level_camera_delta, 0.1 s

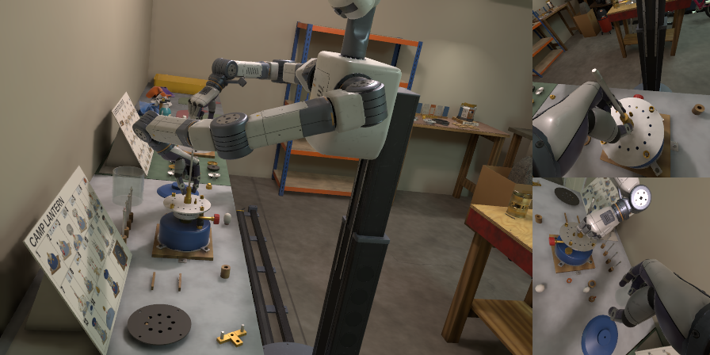R -166 405 1593, 0 100 0, -60 0 -80, 27, tips 15 18 124, 15 76 125, 6 44 75, -10 40 67, -21 39 60. L -157 536 1318, 22 94 -27, -75 -1 -66, 9, tips 17 -29 125, 16 -62 125, 6 -45 63, -10 -43 56, -22 -42 51. Base. Camera 1538, 5 33 94, 99 -15 0

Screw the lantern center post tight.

R500500499500500500501t500500500i500500500m500500500r500500500l500500500 L500500498500444500505t499503499i500497500m500501505r500503504l501502504 B500500500
